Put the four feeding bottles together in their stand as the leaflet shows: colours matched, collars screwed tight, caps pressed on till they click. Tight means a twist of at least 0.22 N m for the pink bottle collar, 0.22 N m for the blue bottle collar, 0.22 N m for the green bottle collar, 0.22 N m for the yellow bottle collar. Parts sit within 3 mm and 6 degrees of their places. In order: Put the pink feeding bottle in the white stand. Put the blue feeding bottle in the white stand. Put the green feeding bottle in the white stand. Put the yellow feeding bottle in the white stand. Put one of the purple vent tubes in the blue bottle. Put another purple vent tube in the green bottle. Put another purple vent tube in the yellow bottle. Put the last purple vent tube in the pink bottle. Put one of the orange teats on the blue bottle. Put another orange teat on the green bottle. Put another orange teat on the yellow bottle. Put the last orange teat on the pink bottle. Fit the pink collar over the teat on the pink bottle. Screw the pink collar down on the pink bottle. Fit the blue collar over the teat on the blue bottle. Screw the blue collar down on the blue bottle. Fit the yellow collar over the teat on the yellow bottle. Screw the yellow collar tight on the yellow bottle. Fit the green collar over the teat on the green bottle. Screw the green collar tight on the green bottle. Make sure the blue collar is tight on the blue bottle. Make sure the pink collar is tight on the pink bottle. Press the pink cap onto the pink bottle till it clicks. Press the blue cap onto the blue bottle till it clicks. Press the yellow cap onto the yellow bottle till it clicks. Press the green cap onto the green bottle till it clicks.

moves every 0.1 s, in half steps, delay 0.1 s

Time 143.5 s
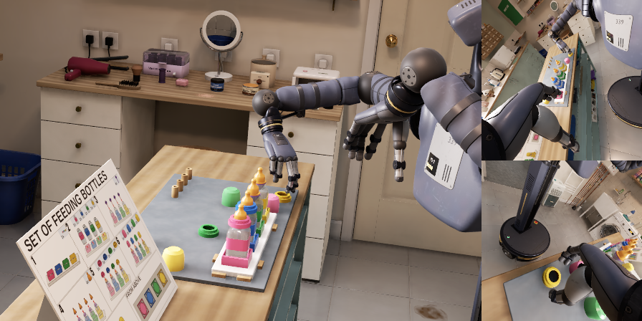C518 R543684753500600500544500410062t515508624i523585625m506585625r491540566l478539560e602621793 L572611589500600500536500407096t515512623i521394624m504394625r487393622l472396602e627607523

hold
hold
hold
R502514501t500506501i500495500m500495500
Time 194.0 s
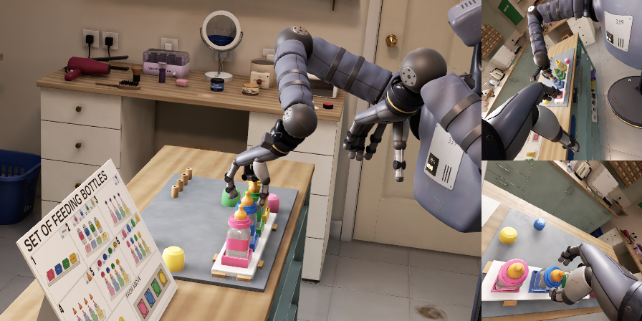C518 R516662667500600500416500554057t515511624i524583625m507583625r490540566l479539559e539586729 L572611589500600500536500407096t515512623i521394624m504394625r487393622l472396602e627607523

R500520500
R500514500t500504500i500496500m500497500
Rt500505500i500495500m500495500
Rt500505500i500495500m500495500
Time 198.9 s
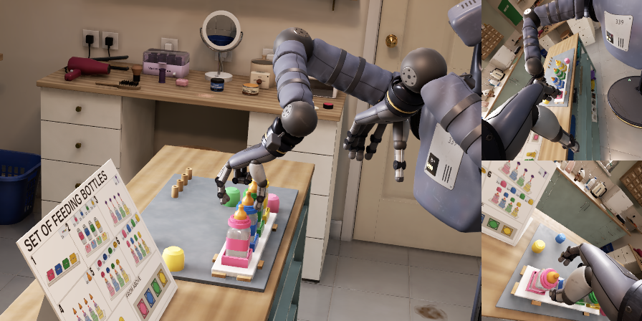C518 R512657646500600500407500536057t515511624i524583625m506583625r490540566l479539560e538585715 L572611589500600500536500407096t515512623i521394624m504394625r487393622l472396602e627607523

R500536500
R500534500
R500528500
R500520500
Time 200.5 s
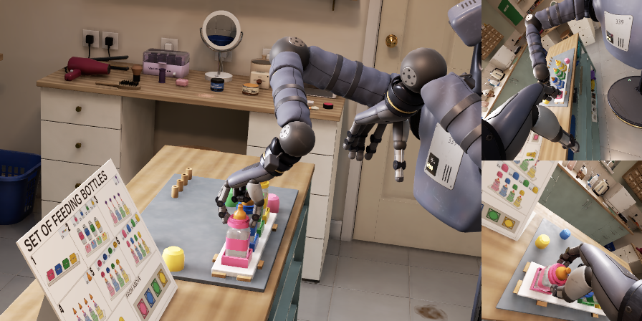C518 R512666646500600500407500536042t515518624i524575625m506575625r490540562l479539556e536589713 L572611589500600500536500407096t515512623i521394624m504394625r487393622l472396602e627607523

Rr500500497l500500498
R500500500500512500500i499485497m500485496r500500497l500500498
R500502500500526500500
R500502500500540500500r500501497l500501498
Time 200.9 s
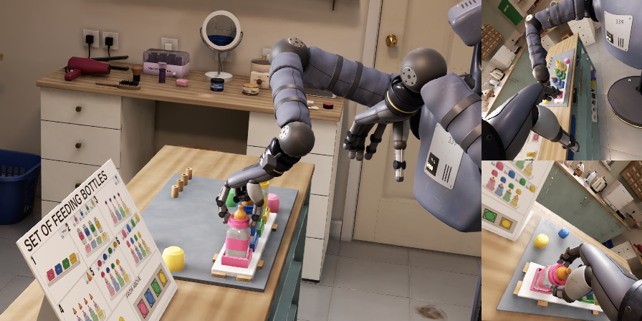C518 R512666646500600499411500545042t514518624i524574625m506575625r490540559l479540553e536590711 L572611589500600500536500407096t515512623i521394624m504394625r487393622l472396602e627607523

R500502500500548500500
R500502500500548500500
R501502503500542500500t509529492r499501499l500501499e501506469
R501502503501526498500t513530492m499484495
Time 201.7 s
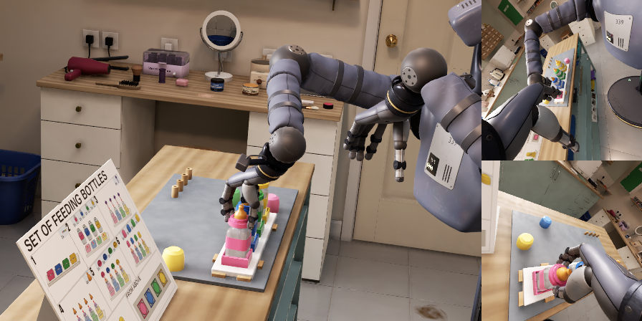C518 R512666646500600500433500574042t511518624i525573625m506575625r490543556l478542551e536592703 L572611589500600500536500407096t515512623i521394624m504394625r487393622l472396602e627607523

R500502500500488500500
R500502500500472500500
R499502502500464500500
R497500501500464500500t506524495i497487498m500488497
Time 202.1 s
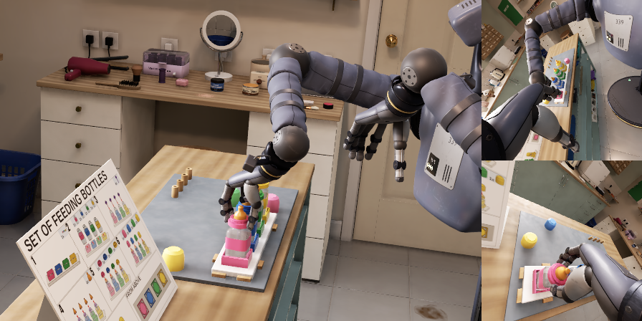C518 R513666646500600500421500561042t518517624i525575625m506573625r490543556l478541551e536591707 L572611589499600500535500407096t515512623i521394624m504394625r487393622l472396602e627607523

R498500499500476500500t499510498i499495499m500496499
R498502499499490502500t495500500i501500500m500502500
Rt494498500i501501500m500503500
R500496500t497500500i501501500
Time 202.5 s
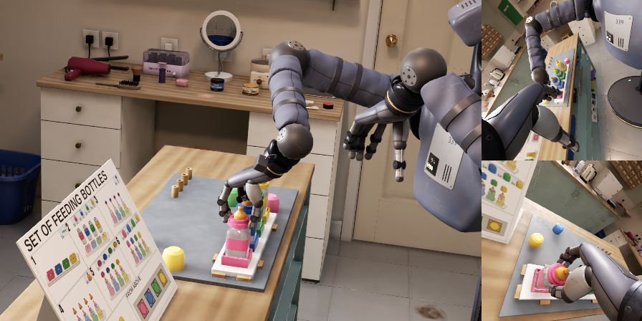C518 R512666646500600500415500552046t516515625i525576626m505576625r490543556l478541551e536591709 L572611589500600500536500407096t515512623i521394624m504394625r487393622l472396602e627607523

R500476500t499499500i500502500m500502500
R501452503t500494500i500506500m500506500r500499501l500499501e509470508
R506438523500492500500t500492500i499508500m501508500r500500503l500499504e515458536
R513432546501478498500t500494500r500499504l500499503
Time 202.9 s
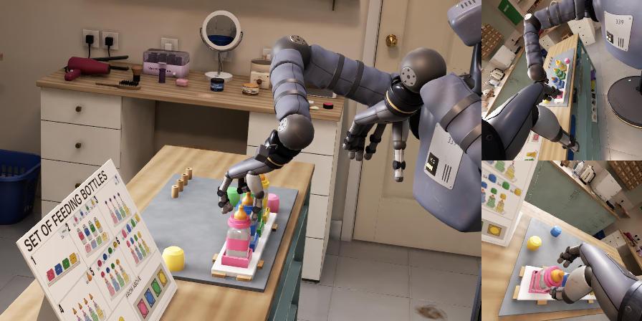C518 R513657648499600500414500550057t515510625i525582626m506582625r490543557l478541553e538585713 L572611589500600500536500407096t515512623i521394624m504394625r487393622l472396602e627607523

R518450574501462498500t500498500r500497505l501499506
R523474596500452500500r500498505
R525494607498448499500t500501500r500499505l501499504
R527502608501446498500r500500502e561526662
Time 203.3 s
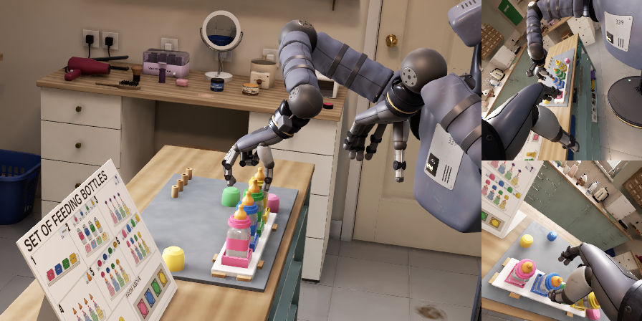C518 R518650668500600499402500519062t515508625i524585626m506584625r490540564l479539559e545584742 L572611589500600500536500407096t515512623i521394624m504394625r487393622l472396602e627607523

R528502607501444498500r500500502e582540659
R529502605501446498500e602560658
R528504607500446500500e623582645
R527504608500446500500
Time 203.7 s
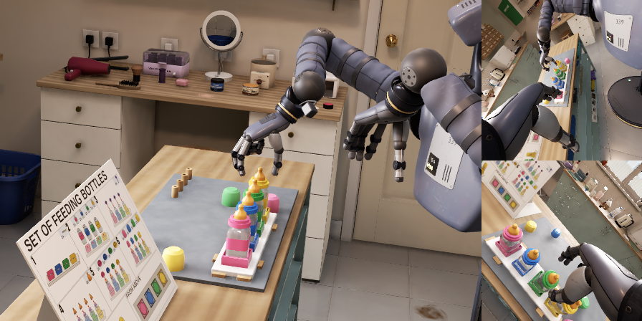C518 R524651691500600500403500477061t515509625i524585626m506584625r490540566l479539559e567596776 L572611589500600500536500407096t515512623i521394624m504394625r487393622l472396602e627607523

R527504608500446500500
R526504606501444498500
R526504606501444498500
R526508603500446500500
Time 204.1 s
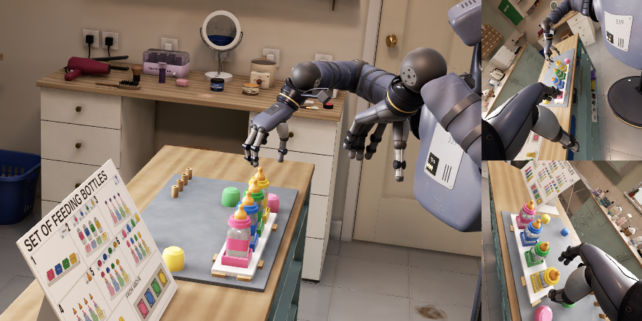C518 R530651715500600499421500439061t515509625i524585626m506584625r490540566l479539559e597619792 L572611589500600500536500407096t515512623i521394624m504394625r487393622l472396602e627607523

R522532591502454501500e579566504
R517558573503462499500e560552499
R510582547501476498500e543532497
R505598522501488498500e532516499
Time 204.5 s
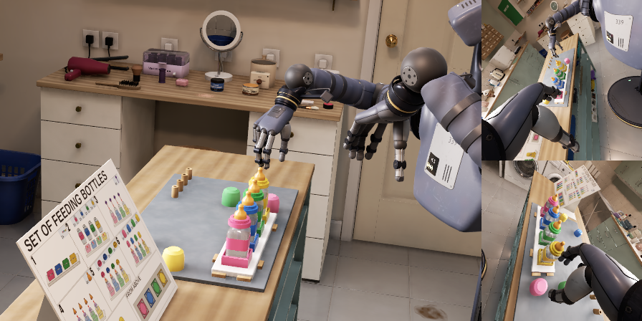C518 R533663730500600499440499420061t515509625i524585626m506584625r490540566l479539559e612631792 L572611589499600500536500407096t515512623i521394624m504394625r487393622l472396602e627607523

R503588509503494499500
R501564503
R502536501
hold
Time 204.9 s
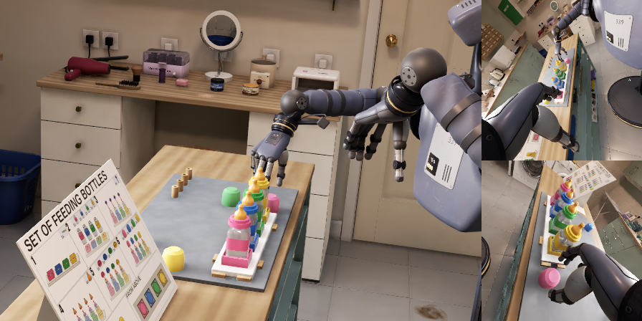C518 R534678732500600500443500418061t515509625i524585626m506584625r490540566l479539559e614631792 L572611589500600500536500407096t515512623i521394624m504394625r487393622l472396602e627607523

hold
hold
R498518499t500503500i500497500m500497500e499484504
R498538499t500505500i500495500m500495500e494472506
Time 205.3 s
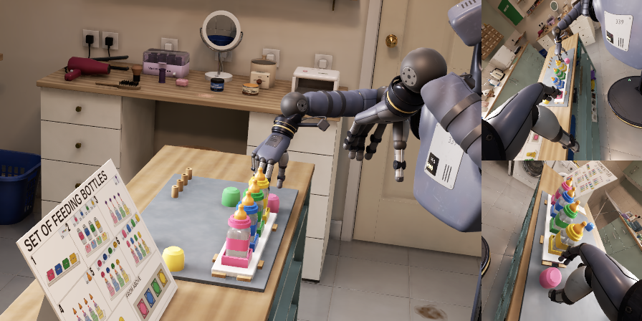C518 R534679732500600500442500418060t515509625i524584626m506584625r490540566l479539559e614630792 L572611589500600500536500407096t515512623i521394624m504394625r487393622l472396602e627607523

R500544500m500495500e491468506
R500540500t500504500i500495500m500495500e492476505
R500522500t500504500i500495500m500495500e493482503
R500506500t499504500i500495500m500495500e496486502
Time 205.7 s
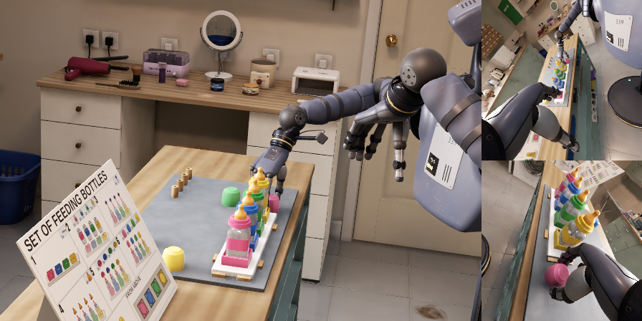C518 R534687732500600500442500418048t516515625i524577626m506577625r490540566l479539559e612624793 L572611589500600500536500407096t515512623i521394624m504394625r487393622l472396602e627607523

Rt499504500i500495500m500495500
Rt500499500i500498500m500499500
Rt501510498i499495499m500496499r500500499l500500499
Rt502522495i499491498m500492497r500500497l500500498
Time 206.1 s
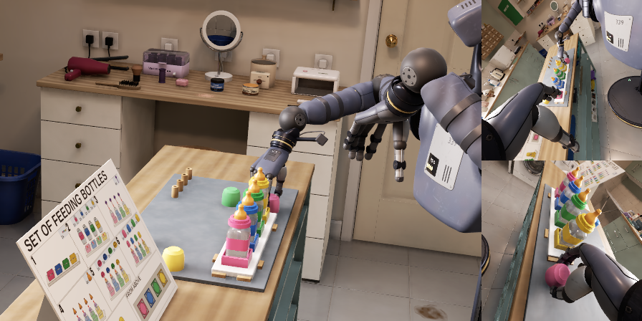C518 R534687732500600500442500418044t515516624i524574626m506574625r490540565l479539559e612624793 L572611589500600500536500407096t515512623i521394624m504394625r487393622l472396602e627607523

R500496500t503530493i498487497m500487496l501500497
R500474500t502527493i498486497r500500497
R500446500t502528493i498484497m499485496r500500497l501501497
R500418500r500500497
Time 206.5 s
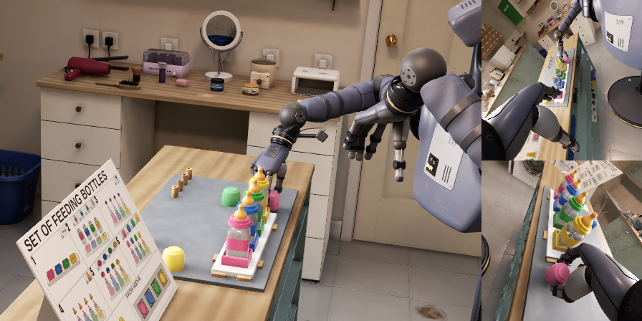C518 R534681732500600500442500418040t516519624i524574625m506573625r490540561l479539556e613624793 L572611589500600500536500407096t515512623i521394624m504394625r487393622l472396602e627607523

R500398500r500500497l500500498e501508498
R501390498r500501497l500500498e496508499
R498394492e477498499
R492410468
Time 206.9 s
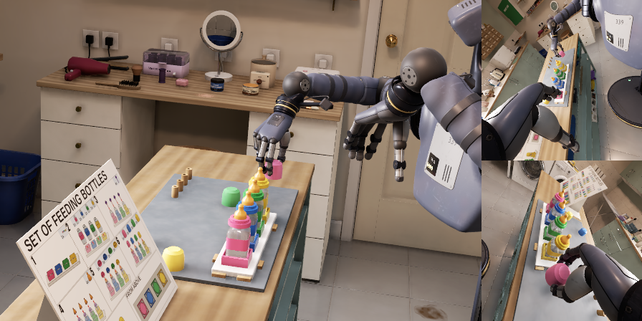C518 R534658731499600500442500418039t515518624i524573626m506572625r490541558l479540553e611625793 L572611589500600500536500407096t515512623i521394624m504394625r487393622l472396602e627607523

R483430441r499501498l500501498
R477456415500498500500
R474480397
R475494393500498500500r500502499l500501499
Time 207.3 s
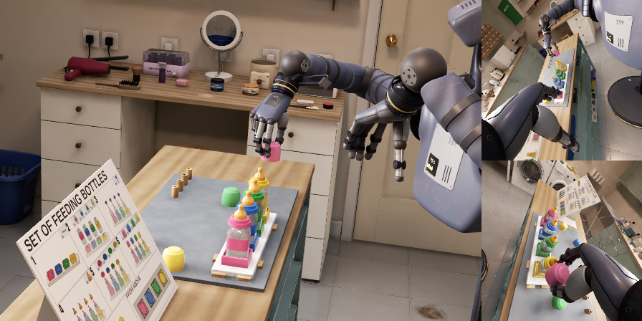C518 R529648714500600500443500418039t515518624i524573626m506572625r490542556l479541551e594616791 L572611589500600500536500407096t515512623i521394624m504394625r487393622l472396602e627608523

R475500393
R473502392498498499500e403446455
R473502392497498501500
R472500393499498502500
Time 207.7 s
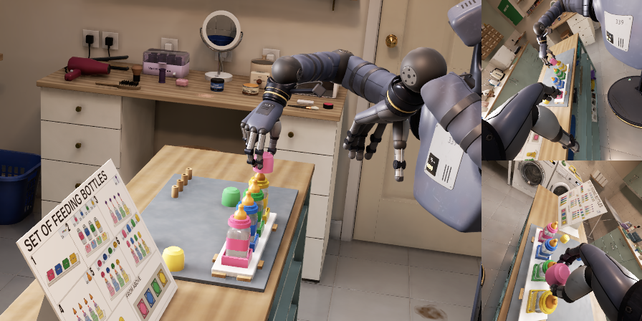C518 R523648690501600500445500417039t515518624i524573626m506572625r490543556l478542551e572604781 L572611589500600500536500407096t515512623i521394624m504394625r487393622l472396602e627607523

R473502392499498502500
R471502390499498502500e416460416
R472502393499498502500e425464413
R472500393499498502500e433472408
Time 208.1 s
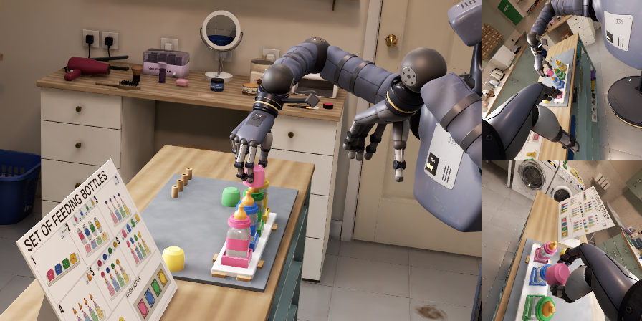C518 R518648666501600500446501416039t515518624i524573626m506572625r490543556l478542551e553596763 L572611589500600500536500407096t515512623i521394624m504394625r487393622l472396602e627607523

R474500397499498502500t501529492e442480407
R478500416e458484422
R483502441
R491500470499500502500
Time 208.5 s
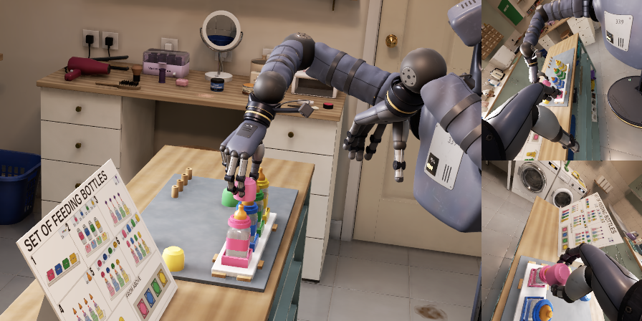C518 R513648647501600500447501415039t515519624i524573626m506572625r490543556l478542551e543592746 L572611589500600500536500407096t515512623i521394624m504394625r487393622l472396602e627607523

hold
hold
R499500502
R497504501
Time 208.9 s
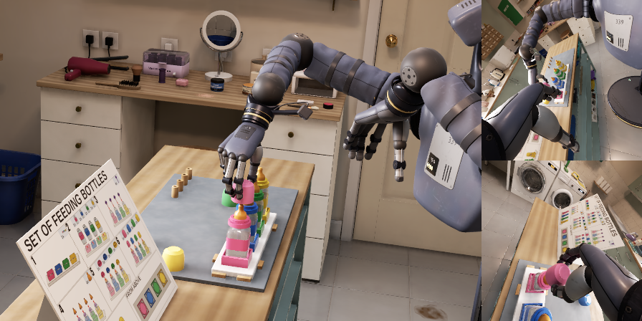C518 R513648646500600500447500415039t515519624i524573626m506572625r490543556l478542551e543592745 L572611589500600500536500407096t515512623i521394624m504394625r487393622l472396602e627607523

R497522501
R498540503
R498548503
R499546502
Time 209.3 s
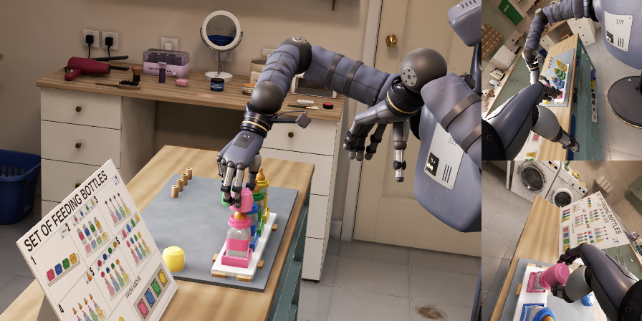C518 R512656646500600500447500415040t515518624i524573626m505573625r490543556l478542551e542596745 L572611589500600500536500407096t515512623i521394624m504394625r487393622l472396602e627607523

R500538500
R501528498
R502518501
hold
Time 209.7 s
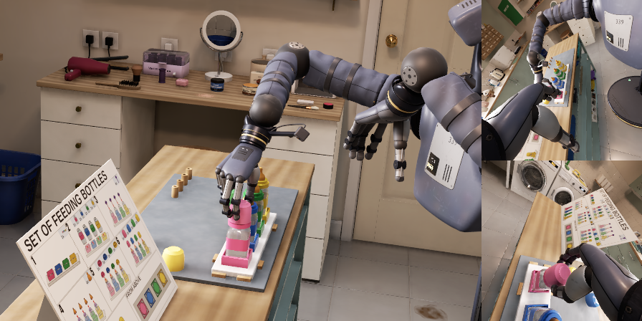C518 R512660646499600499447499415040t514518624i524573626m505573625r490543556l478542551e541598745 L572611589499600500536500407096t515512623i521394624m504394625r487393622l472396602e627607523

hold
R499504502
R499494502
R499488502
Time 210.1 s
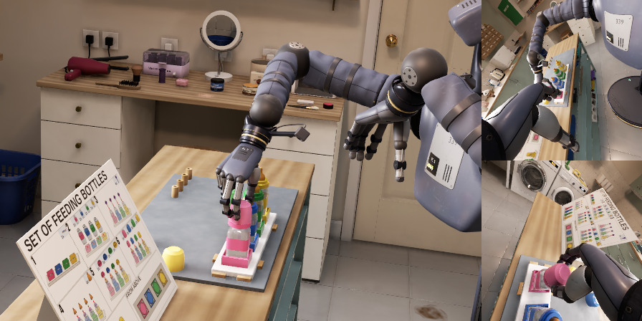C518 R512660646500600500447500415040t514518624i524573626m505573625r490543556l478542551e541598745 L572611589500600500536500407096t515512623i521394624m504394625r487393622l472396602e627607523

R499484502e503488502
R502488501e503488499
hold
hold
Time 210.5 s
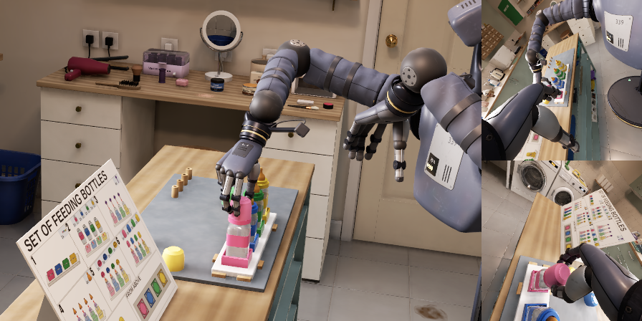C518 R512658646500600500447500415040t514518624i524573626m505573625r490543556l478542551e542596745 L572611589500600500536500407096t515512623i521394624m504394625r487393622l472396602e627607523

hold
R500506500
R500512500t502522495i499489497m501490496
R500510500500498500500t501508499i500496499m500496499
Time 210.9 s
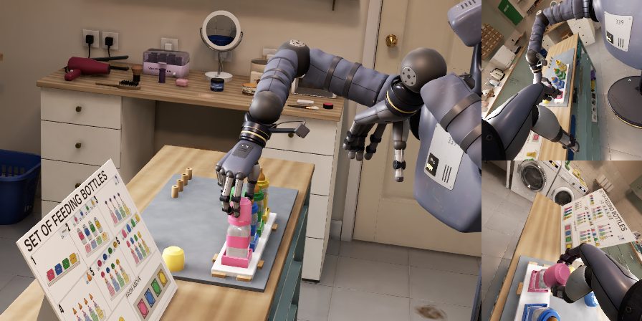C518 R512659646500600500447500415041t514518624i524574626m506573625r490543556l478542551e541597744 L572611589500600500536500407096t515512623i521394624m504394625r487393622l472396602e627607523

Rt500499500i500501500m500501500
R500498500500498500500t500498500i499502500m499502500
R502494501m500501500
R502476501t500499500i500502500m500502500
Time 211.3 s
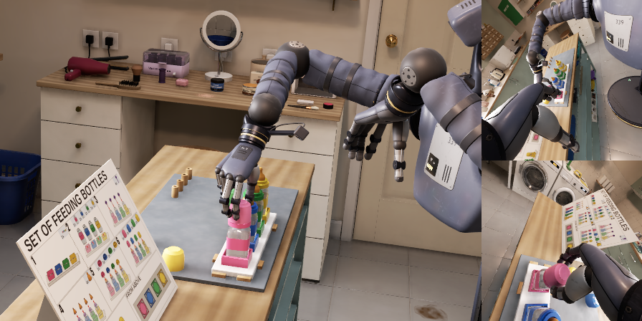C518 R512659646500600500448500414046t514515624i524576625m505575625r490543556l478542551e541597745 L572611589500600500536500407096t515512623i521394624m504394625r487393622l472396602e627607523

R499458502500502500500t500494500i500506500m500506500r500499502l500499501
R487460506500504500500t500492500i500509500m500510500r500498504l500499503
R472472510500504500500t500495500i500507500r500497505l501498506
R448502521500504500500m501504500r500499506
